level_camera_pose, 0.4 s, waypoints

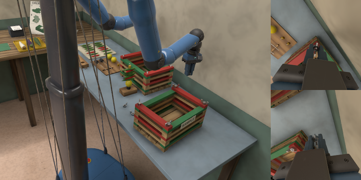R 350 644 1195, 0 100 -1, 93 0 37, 17. L 117 648 1581, 5 98 19, 97 0 -24, 17. Base. Camera 843, 4 55 84, 100 -7 0
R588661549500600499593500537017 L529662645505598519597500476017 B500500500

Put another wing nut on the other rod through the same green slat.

R576661575500600500585500553000 L529662645505598519597500476000
